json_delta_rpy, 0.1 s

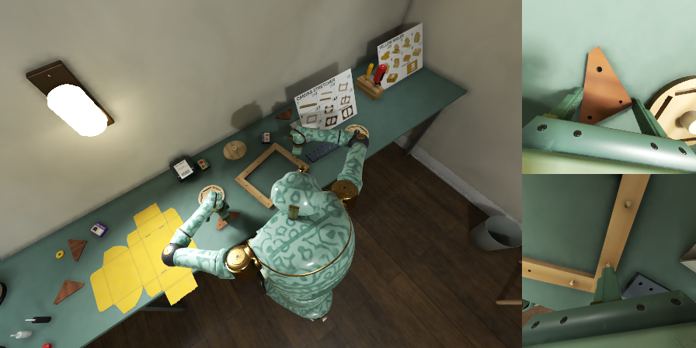R 503 -321 845, 0 0 -100, 68 -73 0, 0. L 443 215 799, -1 0 -100, 100 8 -1, 87. Base. Camera -107 198 1999, 47 -21 -86, -53 -84 -9

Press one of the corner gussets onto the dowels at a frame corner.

{"left": {"position": {"x": 0.4, "y": -1.4, "z": 7.0}, "rotation": {"roll": 0.0, "pitch": 0.0, "yaw": -6.8}, "grip": 0.70}}
